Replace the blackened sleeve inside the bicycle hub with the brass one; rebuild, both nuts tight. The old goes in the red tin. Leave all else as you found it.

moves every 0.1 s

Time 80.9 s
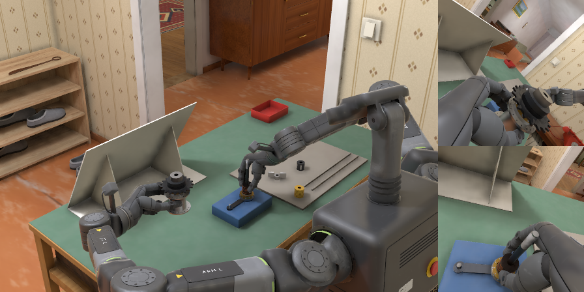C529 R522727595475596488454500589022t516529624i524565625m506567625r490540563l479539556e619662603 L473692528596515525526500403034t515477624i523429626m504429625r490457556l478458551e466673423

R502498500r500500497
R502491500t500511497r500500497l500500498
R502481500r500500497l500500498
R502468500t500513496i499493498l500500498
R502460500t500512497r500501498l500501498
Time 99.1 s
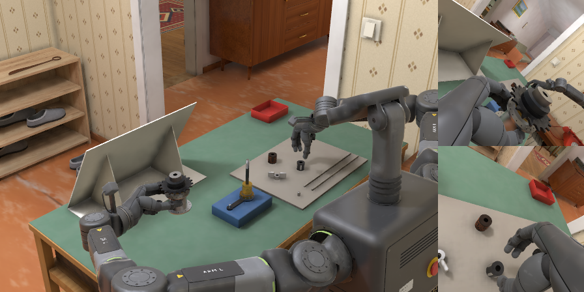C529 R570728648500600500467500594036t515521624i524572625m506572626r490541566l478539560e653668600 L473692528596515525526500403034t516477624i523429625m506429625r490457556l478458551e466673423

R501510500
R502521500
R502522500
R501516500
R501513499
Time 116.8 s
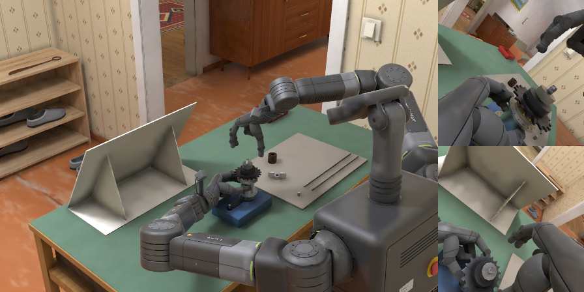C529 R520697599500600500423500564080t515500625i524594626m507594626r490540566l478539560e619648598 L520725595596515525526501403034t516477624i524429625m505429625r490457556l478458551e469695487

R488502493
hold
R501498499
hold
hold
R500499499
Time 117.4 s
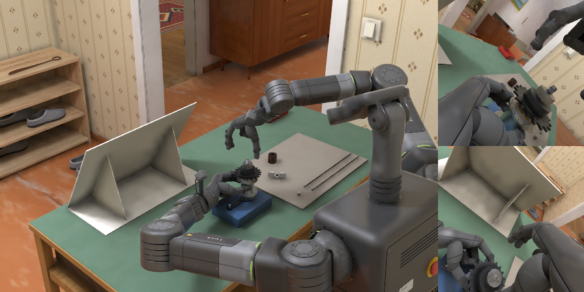C529 R518697598500600500423500564080t515500625i524594626m507594626r490540566l478539560e616648597 L520725595596515525526501403034t516477624i524429625m505429625r490457556l478458551e469695487

R500506499
R500518500
R501524500
R501522499 Lt502462485
R497514501
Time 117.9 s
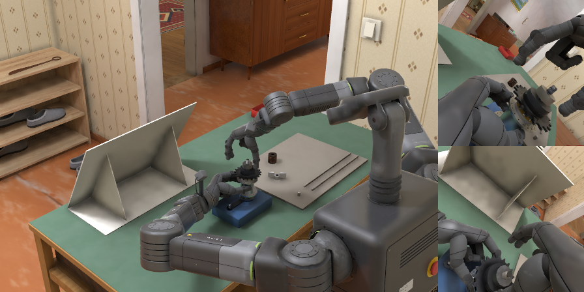C529 R518707598500600500423500564080t515500625i524594626m507594626r490540566l478539560e615652599 L520725595596515525526501403034t516477624i524429625m505429625r490457556l478458551e469695487

R492506506
R488501506500499500500e490500498
R487499500
R487498498500498500500
R487498499t502507501
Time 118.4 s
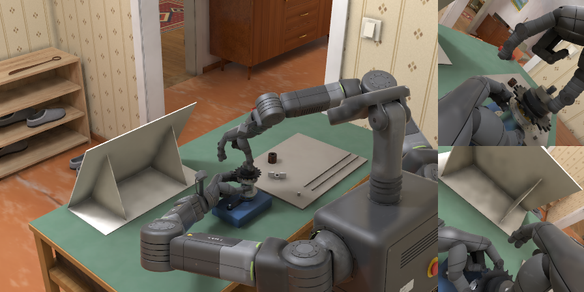C529 R512708599500600500421501562086t515493623i524594626m507594626r490540566l478539560e610652598 L520725595596515526526501403034t516477624i524429625m505429625r490457556l478458551e469695487

R489498504t501509501
R492498508501498501500t500510501
R496498510t497510501
R501498512500498500500t495509501
R505499512500498500500t492506501
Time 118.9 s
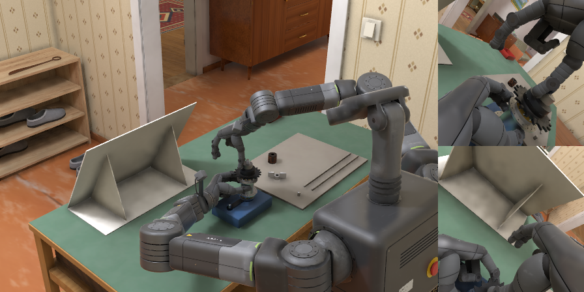C529 R508708603500600500420500560075t522505625i524594626m507594626r490540566l478539560e607654598 L520725595596515526526501403034t516477624i524429625m505429625r490457556l478458551e469695487

R510499510500498500500t490503500
R513499505500498500500t489498500
R514500499500497500500t490493499
R514500494t492487499
R511500489500498500500t496483498
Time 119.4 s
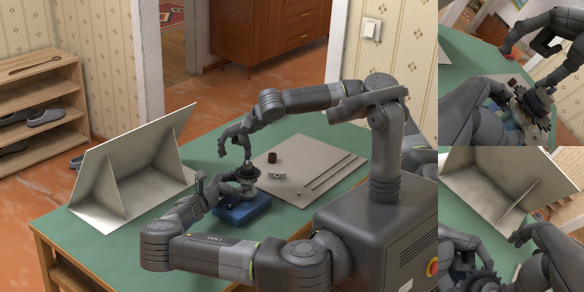C529 R514708604500600500418500557069t507510625i524594626m507594626r490540566l478539560e613655600 L520725595596515525526501403034t516477624i524429625m505429625r490457556l478458551e469695486

R506499486500498500500t501481498
R500499485500498500500t506484498
R495498486500498500500t510490499e493496497
R491499488t511496500
R489498493500499500500t509501501 Lt501462485m501516495
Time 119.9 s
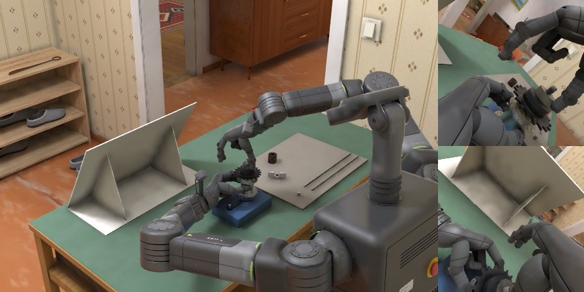C529 R512708598500600500416500555089t514490623i524594626m507594626r490540566l478539560e612654599 L520725595596515526526501403034t515477624i524429625m505429625r490457556l478458551e469695487

R489499498500498500500t506504501
R490499503t503505501
R492499507500499500500t501506501
R496499510500498500500t498507501
R501499511t496507501
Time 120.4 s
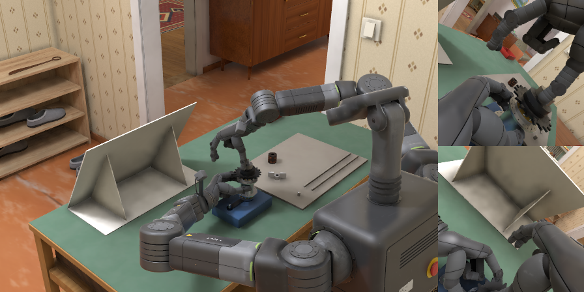C529 R508708601500600499414501552084t524495624i524594626m507594626r490540566l478539560e608655599 L520725595596515526526501403034t515477624i524429625m507429625r490457556l478458551e469695487

R505499511501498500500t493507501
R510499510501498500500t489506501
R513500508500498500500t488505501
R515501505500497500500t482502500
R516501500t478498500
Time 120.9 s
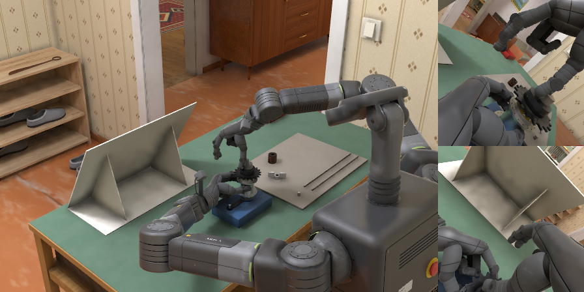C529 R510707602499600499413500550069t532510625i524594626m507594626r490540566l478539560e611656600 L520725595596515526526501403034t515477624i524428625m507429625r490457556l478458551e469695487

R515502497501497499500t475493499e511499502
R512502494501497499500t472487498e507496500
R508503493501496499500t474480498e504498500
R504503493t471476496e499501500
R500503496501497499500t470474494
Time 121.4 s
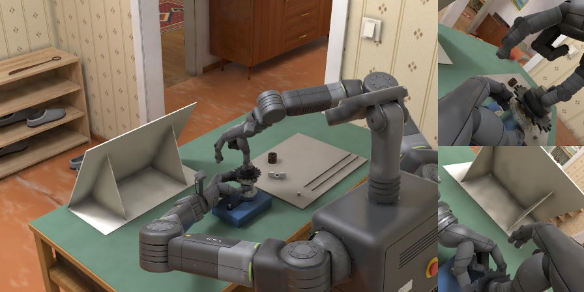C529 R511708597500600499412500548077t518502625i524594626m507594626r490540566l478539560e612654599 L520725595596515526526501403034t515477624i524429625m507429625r490457556l478458551e469695487

R496502499501497500500t472479492
R492500503501497500500t479492493
R491499505500497500500t490501498
R492498508500497501500t495508501
R494497512500497501500t499514503
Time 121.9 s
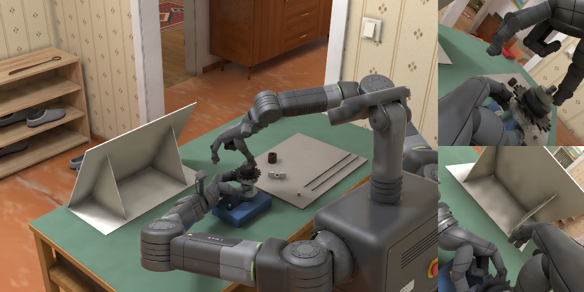C529 R509708599500600500410500545096t497479616i524594626m507594626r490540566l478539560e609656599 L520725595595515526526500403034t515477624i524428625m507429625r490457556l478458551e469695487

R497497513t503520505
R500498511500497500500t508520506
R505500506t513512505
R510499501500498501500t512507503
R512499497500498501500t510503501
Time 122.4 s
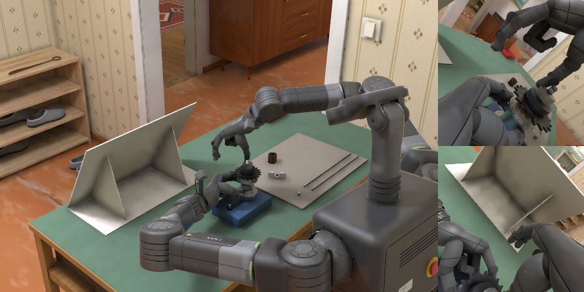C529 R510708603500600500409500541075t504505622i524594626m507594626r490540566l478539560e611658601 L520726595596515525526500403034t515477624i524429625m507429625r490457556l478458551e469695487

R512500493t509499501
R509500489500499500500t508495500
R505500487500498500500t509494501
R500499486t509495501e498495498
R497499487500499500500t511496501
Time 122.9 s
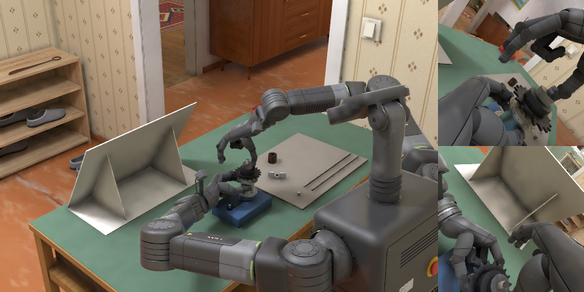C529 R514708600500600500407500538080t506500622i524594626m507594626r490540566l478539560e615657601 L520726595596515525526500403034t515477624i524429625m507429625r490457556l478458551e469695487

Rt512499501
R497499495t512502501
Rt509505501
hold
Rt503505500
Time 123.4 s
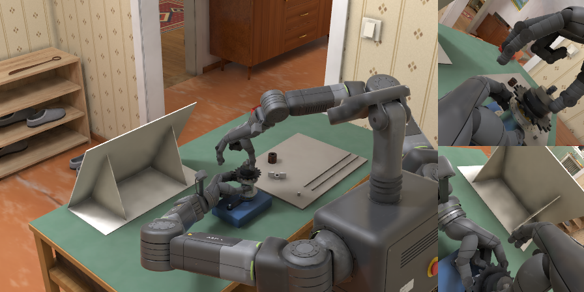C529 R513708597500600500407500537082t520497624i524594626m507594626r490540566l478539560e614656601 L520726595596515525526500403034t515477624i524429625m507429625r490457556l478458551e469695487

Rt500505500 Lt502462485i498519495
R497498497500495500500t498505500
R494498493500488500500t497505501
R492498490500483501500t496505501
R492498490501482501500t495505501
